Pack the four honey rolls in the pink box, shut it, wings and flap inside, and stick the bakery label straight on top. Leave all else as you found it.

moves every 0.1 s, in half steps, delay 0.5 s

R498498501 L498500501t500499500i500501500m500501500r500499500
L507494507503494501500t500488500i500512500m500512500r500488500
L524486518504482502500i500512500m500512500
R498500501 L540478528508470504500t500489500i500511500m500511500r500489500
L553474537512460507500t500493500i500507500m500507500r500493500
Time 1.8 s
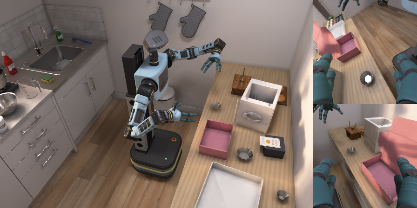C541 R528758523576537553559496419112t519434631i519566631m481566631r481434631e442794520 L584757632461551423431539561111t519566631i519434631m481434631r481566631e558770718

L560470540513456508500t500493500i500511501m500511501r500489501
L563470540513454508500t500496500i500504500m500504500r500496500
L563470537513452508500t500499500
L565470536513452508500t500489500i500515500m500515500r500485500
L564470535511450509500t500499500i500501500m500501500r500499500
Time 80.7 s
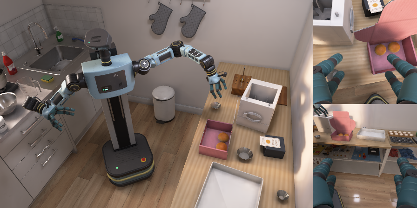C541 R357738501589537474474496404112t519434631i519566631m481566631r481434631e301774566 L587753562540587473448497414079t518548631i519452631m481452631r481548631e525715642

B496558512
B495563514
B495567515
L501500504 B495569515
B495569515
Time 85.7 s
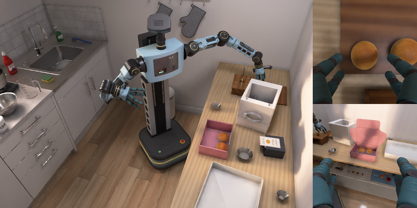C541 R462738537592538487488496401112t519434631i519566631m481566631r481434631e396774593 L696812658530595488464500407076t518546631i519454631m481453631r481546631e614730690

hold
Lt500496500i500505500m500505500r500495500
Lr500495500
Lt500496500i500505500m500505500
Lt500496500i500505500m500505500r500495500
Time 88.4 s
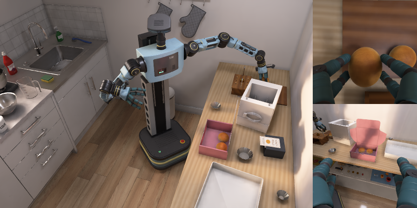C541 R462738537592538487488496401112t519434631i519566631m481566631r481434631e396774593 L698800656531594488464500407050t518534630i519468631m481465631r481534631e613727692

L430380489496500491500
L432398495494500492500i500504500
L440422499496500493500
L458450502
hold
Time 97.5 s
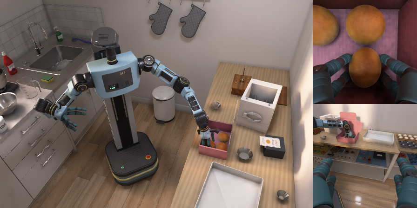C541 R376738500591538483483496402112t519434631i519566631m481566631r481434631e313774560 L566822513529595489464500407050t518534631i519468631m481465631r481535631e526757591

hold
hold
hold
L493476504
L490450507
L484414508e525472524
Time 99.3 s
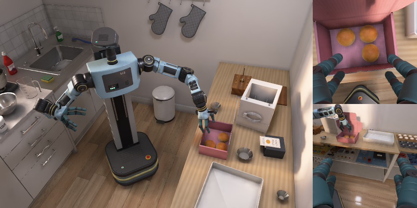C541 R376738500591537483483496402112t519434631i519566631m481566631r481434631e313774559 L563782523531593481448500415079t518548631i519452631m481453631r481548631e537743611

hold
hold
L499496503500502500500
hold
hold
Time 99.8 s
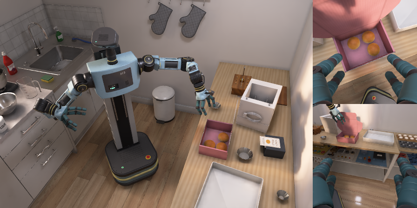C541 R376738500591537483483496402112t519434631i519566631m481566631r481434631e313774559 L560759535531589467429499430079t518548631i519452631m481452631r481548631e540735625

hold
B501502502
B502509507
B505519514
B507530522
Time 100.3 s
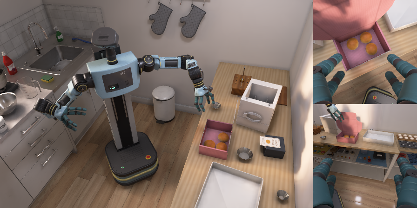C541 R376738500591538483483496402112t519434631i519566631m481566631r481434631e313774559 L560758535531589466427498431079t518548631i519452631m481452631r481548631e539734626

B510539529
B512548536
B514555541
B514561546
B515566549
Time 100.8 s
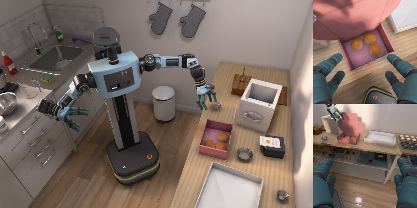C541 R386738499592537486486496401112t519434631i519566631m481566631r481434631e322774557 L568757541532589467430499429079t518548631i519452631m481452631r481548631e546734632

B515569552
B516570553
B516570553
B515568551
B514565548
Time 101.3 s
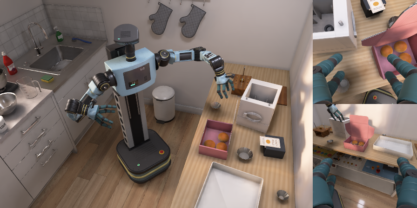C541 R438738504593537502503496400112t519434631i519566631m481566631r481434631e360774551 L611758576537589473443499418079t518548631i519452631m481452631r481548631e570734658

B514559545
B513553540
B511545534
B509537527
B507527521
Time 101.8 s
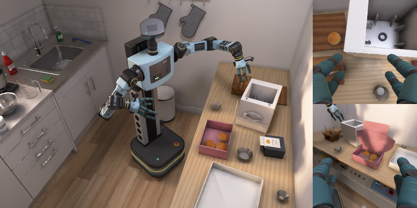C541 R493738520591538518521496402112t519434631i519566631m481566631r481434631e408774551 L650758622541589480459498409079t518548631i519452631m481452631r481548631e595734695

B504517513
hold
hold
hold
hold
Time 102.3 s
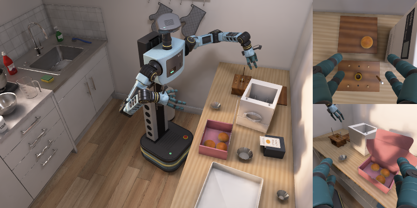C541 R522738533588538528531496405112t519434631i519566631m481566631r481434631e437774555 L668758651543589484468498405079t518548631i519452631m481452631r481548631e606734720

hold
hold
hold
hold
L499502498
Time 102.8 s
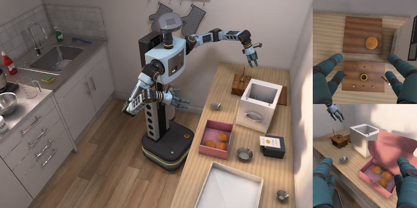C541 R522738533588537528531496405112t519434631i519566631m481566631r481434631e439774556 L668758651543589484469499405079t518548631i519452631m481452631r481548631e607734722

L512526490500504500500
L526556478501508502500
L541590464502510503500
L546612453503512505500
L547628447503510505500
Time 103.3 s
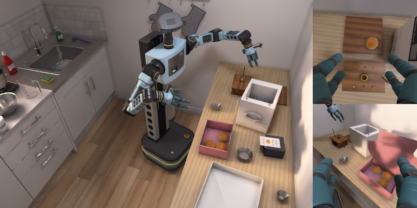C541 R523738533588537528532496405112t519434631i519566631m481566631r481434631e439774556 L668758651543589484469498405079t518548631i519452631m481452631r481548631e607734722

L544632447503510505500
L540636447503510505500
L537632451503512505500
L531616460
L527592472503508501500
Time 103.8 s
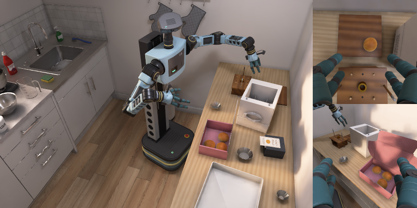C541 R523738533588538528531496405112t519434631i519566631m481566631r481434631e439774556 L677777643539591483462499407079t518548631i519452631m481452631r481548631e610740715

L516558485e502514470
L508530494
hold
L498502501499500498500
hold
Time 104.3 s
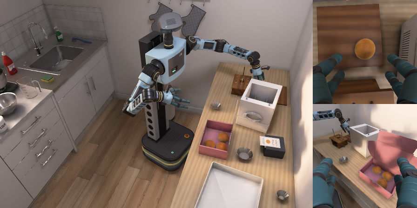C541 R523738533588538528531496405112t519434631i519566631m481566631r481434631e439774556 L683799635535592483457499410079t518548631i519452631m481452631r481548631e612750702

hold
hold
L508518497
L516538495
L523558492
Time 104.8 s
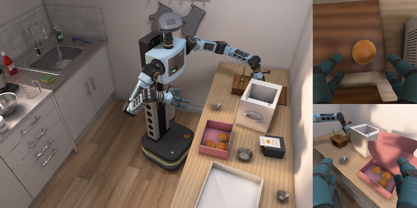C541 R523738533588538528531496405112t519434631i519566631m481566631r481434631e439774556 L684803634535592483456500410079t518548631i519452631m481452631r481548631e613750700

L527566490t500499500i500501500m500501500r500498500
L523562492t500495501i500507501m500507501r500492501
L519552492t500497500i500504500m500503500r500496500
L516542495t500496500i500506500m500506500r500494500
L513536494t500499500i500500499m500500499r500501500
L508526497i500499500m500499500
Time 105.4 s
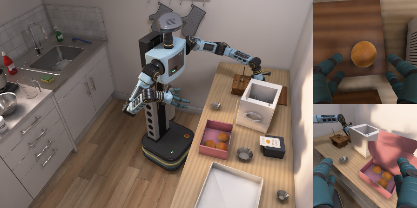C541 R523738533588538528531496405112t519434631i519566631m481566631r481434631e439774556 L687809633535592483456500410079t518548631i519452631m481452631r481548631e613753695

L503514498t500501500r500502500
hold
Lt500495500i500505500m500505500r500495500
Lt500495500i500505500m500505500
Lt500495500i500505500m500505500r500495500
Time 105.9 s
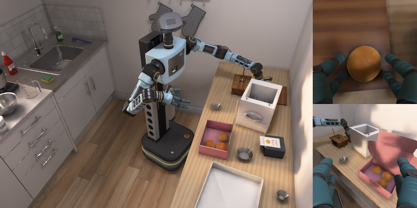C541 R523738533588538528531496405112t519434631i519566631m481566631r481434631e439774556 L691819632535592483456500410070t518543631i519457631m481457631r481543631e612756688

Lt500495500i500505500m500505500r500495500
Lt500495500i500505500m500505500r500495500
Lt500495500i500505500m500505500r500495500
Lt500501500i500505500m500500499r500499500
Lt500501500i500505500m500500499
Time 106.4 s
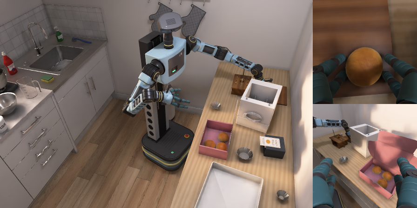C541 R523738533588537528532496405112t519434631i519566631m481566631r481434631e439774556 L691820631535592483456500410063t518539631i519460631m481460631r481540631e612756687

Lt500497500i500503500m500504500r500497500
Lt500493499i500508499m500509500r500491499
Lt500492499i500509499m500511500r500489499
Li500510498
hold
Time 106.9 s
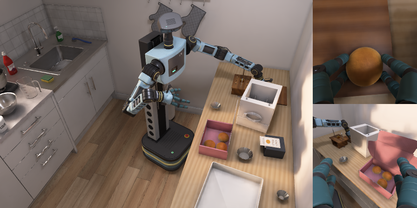C541 R523738533588538528532496405112t519434631i519566631m481566631r481434631e439774556 L691820631535592483456500410056t518537631i519465631m481461631r481537631e612756687

hold
L498470501i500508499
L498442501
L498410501
L495392503
L489376505500504500500e513458530
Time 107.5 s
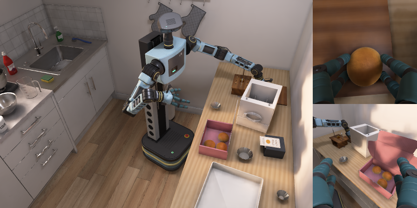C541 R523738533588538528532496405112t519434631i519566631m481566631r481434631e439774556 L691820631535592483456500410050t519534631i519468631m481464631r481535631e612756687

L480364506499506498500e511454538
L468358507499510498500e509454542
L457356504499514498500e504456543
L443360501499518498500i500506499e502460542
L433364496498522497500m500507499e501462538
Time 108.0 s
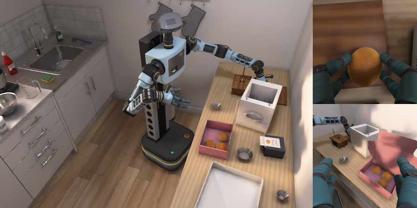C541 R523738533588537528532496405112t519434631i519566631m481566631r481434631e439774556 L691807632535592483456500410048t519533631i519469631m481465631r481534631e614751692

L421372490497524495500e498464537
L411382482497526495500
L401392470497528495500
L391406459497530495500t500497500
L385422446497532495500i500505499
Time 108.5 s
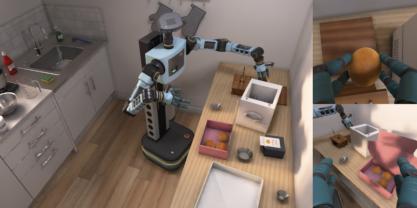C541 R523738533588537528532496405112t519434631i519566631m481566631r481434631e439774556 L683777632536591478448500415047t519532631i519469631m481465631r481534631e615743701

L382438437497532495500
L379458426495532496500
L382472422495530496500
L398486429495526496500
L417494440496522498500
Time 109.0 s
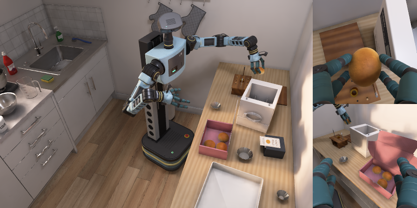C541 R523738533588538528532496405112t519434631i519566631m481566631r481434631e439774556 L666758627535589471434501425046t519532631i519470631m481466631r481533631e614738705

L447498460
hold
hold
L496500501i500504500
hold
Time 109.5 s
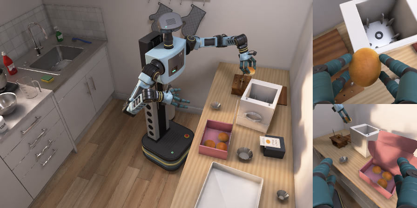C541 R523738533588538528532496405112t519434631i519566631m481566631r481434631e439774556 L644751612532587462421503439046t519532631i519470631m481466631r481533631e616738699

hold
B500498501
Lm500507499 B499492505
B499484510
B498474516
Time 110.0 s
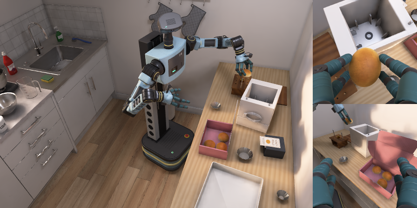C541 R523738533588538528532496405112t519434631i519566631m481566631r481434631e439774556 L639751608530587460418502442046t519532631i519470631m481466631r481533631e616739698

B498466521
B497457526
B497451531
B496444535
B496439538
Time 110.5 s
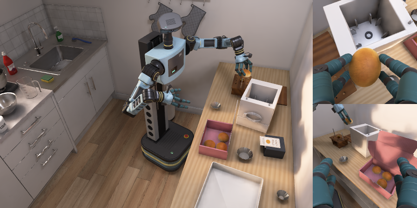C541 R523738531588538529533496406112t519434631i519566631m481566631r481434631e438774550 L638751609531586460419502441046t519532631i519470631m481466631r481533631e611739696

B496435540
Lr500493499 B497432542
B497430543
B497429544
B497429544
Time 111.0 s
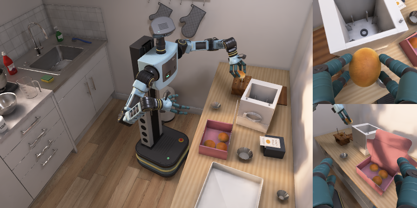C541 R519738515584538538543496410112t519434631i519566631m481566631r481434631e432774524 L625751605535587464426502433045t519532631i519470631m481466631r481533631e588739689

B497431543
B496434541
B496438539
B497442536
B497449532
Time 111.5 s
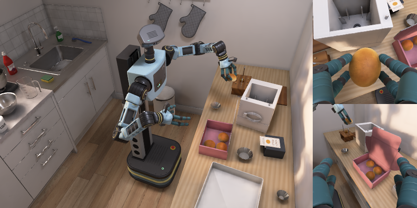C541 R516738492577537551556496417112t519434631i519566631m481566631r481434631e430774488 L608751596540587470437502422045t519532631i519470631m481466631r481533631e558739674

B497456528
B497463523
B498471518
B499480512
B499489507
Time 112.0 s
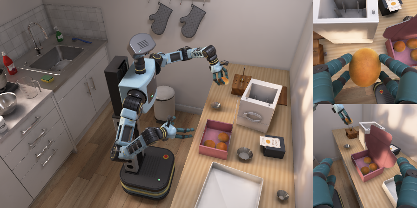C541 R518738469569537562568496427112t519434631i519566631m481566631r481434631e432774456 L592750586544587476449502414045t519532631i519470631m481466631r481533631e535739658

hold
hold
hold
hold
hold
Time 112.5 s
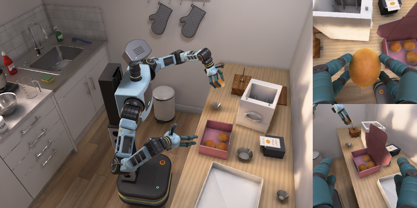C541 R519738461565537566572496431112t519434631i519566631m481566631r481434631e435774442 L587750582546587479454502411045t519532631i519470631m481466631r481533631e525739650

L493518478501500502500
L487538456502500503500
L481566431503500508500
L476582413504498509500
L470592404504498509500
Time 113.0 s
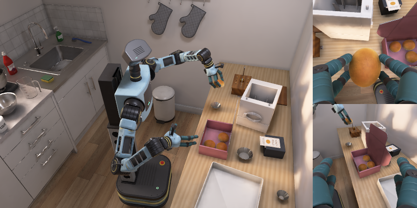C541 R519738461565538566572496431112t519434631i519566631m481566631r481434631e435774442 L587751582545587479455502411045t519532631i519470631m481466631r481533631e525739650

L467596402504498509500
L461598406505496511500
L460598407503496512500
L457598406503494512500e517538424
L456594404503492512500e515534421
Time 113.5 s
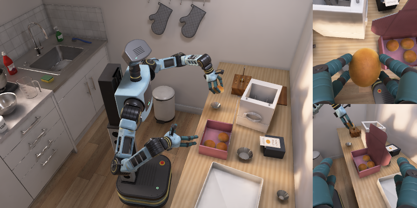C541 R519738461565538566572496431112t519434631i519566631m481566631r481434631e435774442 L585761571542589481455502411045t519532631i519470631m481466631r481533631e529744642

L454594406503490512500
L456590412503490512500
L464582428502490511500
L476570449
L487546473
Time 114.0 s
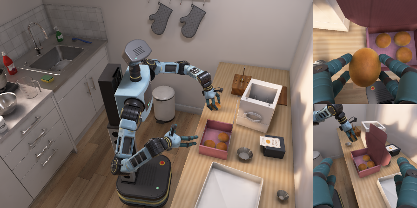C541 R519738461565538566572496431112t519434631i519566631m481566631r481434631e435774442 L577783550535593485458501409045t519532631i519470631m481466631r481533631e533752628

L493526490
hold
hold
hold
hold
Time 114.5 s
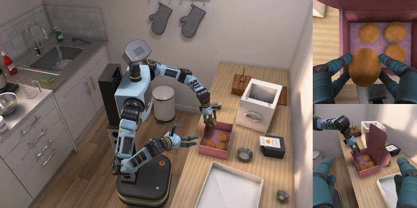C541 R519738461565537566572496431112t519434631i519566631m481566631r481434631e435774442 L571798536529595489464501407045t519532631i519470631m481466631r481533631e533758615

hold
hold
L499498503
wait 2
L501522497500498500500
L503548493
L504572492
L507582493e490522488
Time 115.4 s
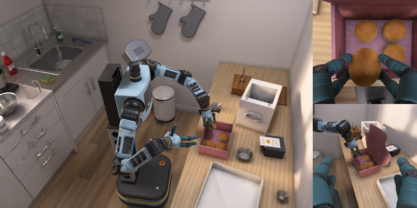C541 R519738461565537566572496431112t519434631i519566631m481566631r481434631e435774442 L570800536529595489464500407045t519532631i519470631m481466631r481533631e533759615

L508578494
L509570496
L509556499
L507542500t500498499i500503499m500505499r500495499
L503526501t500499500i500501500m500502500r500498500
Lt500501500i500499500m500499500r500501500
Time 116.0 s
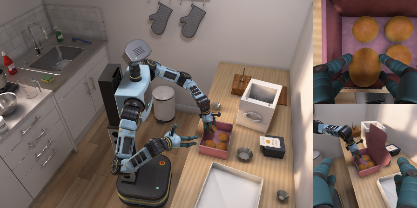C541 R519738461565537566572496431112t519434631i519566631m481566631r481434631e435774442 L572812534529595490465501406045t519532631i519470631m481466631r481533631e531762613

Lt500503500i500497500m500497500r500503500
L499500503t500505500i500495500m500495500r500505500
Lt500509500i500489500m500491500r500510500
Lm500494500r500507500
Lm500497500r500504500
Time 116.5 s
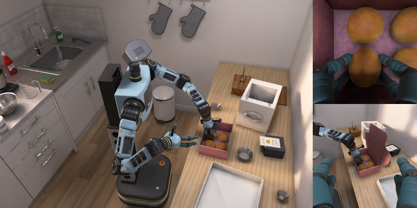C541 R519738461565537566572496431112t519434631i519566631m481566631r481434631e435774442 L573821534529595489465500406047t519533631i519470631m481465631r481534631e530765611

hold
hold
hold
hold
L495476503
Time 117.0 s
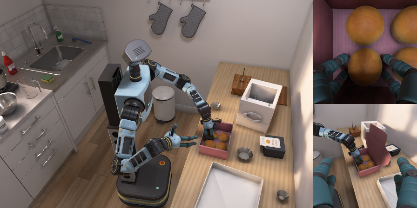C541 R519738461565537566572496431112t519434631i519566631m481566631r481434631e435774442 L573821534529595489465500407065t519541631i519460631m481458631r481542631e530765611

L489450505
L483416507
L478394507t500494500i500506500m500506500r500494500e519464514
L480374506500506500500t500488500i500512500m500512500r500488500
L483366504502514499500t500488500i500512500m500512500r500488500
L491368497502526496500t500488500i500512500m500512500r500488500
L498376489504536495500t500488500i500512500m500512500r500488500
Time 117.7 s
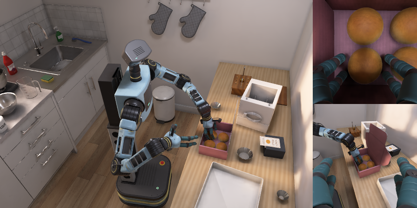C541 R519738461565537566572496431112t519434631i519566631m481566631r481434631e435774442 L572815534529595489465500406067t519542631i519458631m481458631r481542631e531764613

L504384485504544492500t500492500i500508500r500492500
L508392483503548491500t500497500i500506499m500506499r500494499e521442488
L511398481503548491500t500497500i500504500m500504500r500496500
L514402481502548489500i500504499m500504499r500496499
L517404482502548489500t500494499i500508498m500508498r500492498
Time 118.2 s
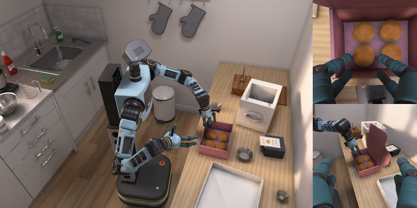C541 R519738461565537566572496431112t519434631i519566631m481566631r481434631e435774442 L570793534530595487457501410040t519527631i519471631m481471631r481529631e535755614

L519406482503548486500t500499500i500502500m500502500r500498500
L524410482503548486500t500496499i500506499m500506499r500494499
L526412481502548484500t500502500i500498501m500498501r500502501
L530418480500548486500
L533420481500548486500t500502501
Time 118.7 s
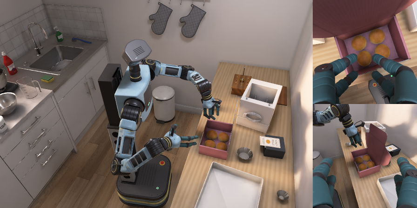C541 R519738461565537566572496431112t519434631i519566631m481566631r481434631e435774443 L572772530530593480431507428023t519520631i519480631m481480631r481520631e538744612

L536424481500548486500
L540426481502548484500
L542432480502548484500
L546438479502548484500
L549444480500548486500
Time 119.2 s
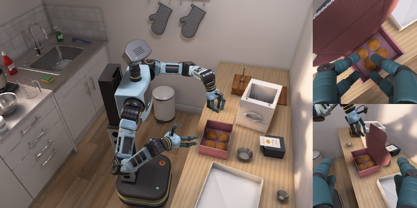C541 R519738461565537566572496431112t519434631i519566631m481566631r481434631e435774443 L577755526531591471412515455020t519519630i519482631m481482630r481518631e540735608

L553452479500548486500
L558464479500548486500
L558480479502544484500
L549504484500536486500
L537524487499528488500
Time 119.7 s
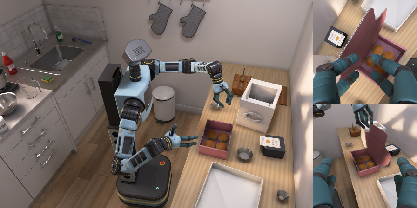C541 R519738461565537566572496431112t519434631i519566631m481566631r481434631e435774443 L586741521528588463404524486021t519519631i519481631m481481631r481519631e540727602

L521526496
L510518501
hold
hold
hold
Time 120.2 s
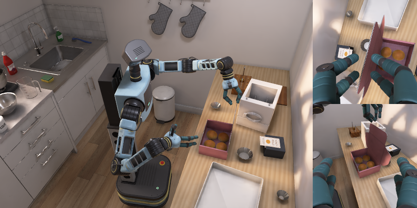C541 R519738461565537566572496431112t519434631i519566631m481566631r481434631e435774443 L597737516523586455407533516021t519519631i519481631m481481631r481519631e538722593

hold
R499496506503500501500
R502490511511500502500
R507480522526498507500
R513468530542496513500
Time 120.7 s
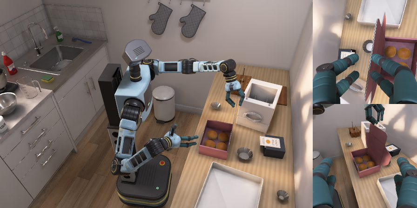C541 R519738461565537566572496431112t519434631i519566631m481566631r481434631e435774443 L599739516523586454408535519021t519519631i519481631m481481631r481519631e538723593

R518454538559494521500
R523438545575490530500
R525426548591486540500
R528412546605480553500
R531404539618474570500
R539396527628468585500
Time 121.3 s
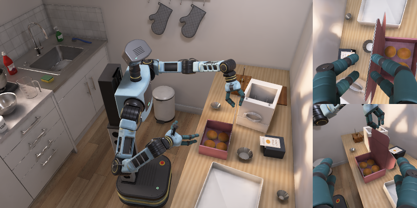C541 R521734465562528573573514433112t519434631i519566631m481566631r481434631e437773442 L599739516523586454408535519021t519519631i519481631m481481631r481519631e538723593

R550394510639458602500e547488484
R565398493647448616500e549486484
R582408472652438632500e551482486
R606428454657428643500
R629454434661420653500
